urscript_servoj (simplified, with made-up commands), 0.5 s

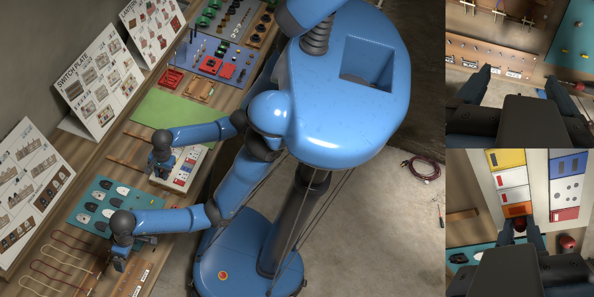R joints -40 16 84 0 -100 134, 429 81 63, 0 0 -100, -100 7 0, 24. L joints 37 10 104 0 -114 -36, 406 457 126, 0 0 -100, 0 -100 0, 94. Torso joints 761. Base. Camera 84 985 1508, 9 -61 -79, -95 -28 11
right: servoj([-0.7046, 0.2867, 1.4599, 0.0024, -1.7467, 2.3440])
right: rq_move(190)
left: servoj([0.6381, 0.1732, 1.8172, 0.0016, -1.9890, -0.6360])
left: rq_move(0)
set_torso([0.761])
set_base([0.000, 0.000, 0.0000])

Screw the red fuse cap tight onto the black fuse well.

right: servoj([-0.7018, 0.2800, 1.4756, 0.0039, -1.7536, 2.3417])
right: rq_move(189)
left: servoj([0.6380, 0.1726, 1.8180, 0.0016, -1.9890, -0.6359])
set_base([0.000, 0.000, -0.0001])
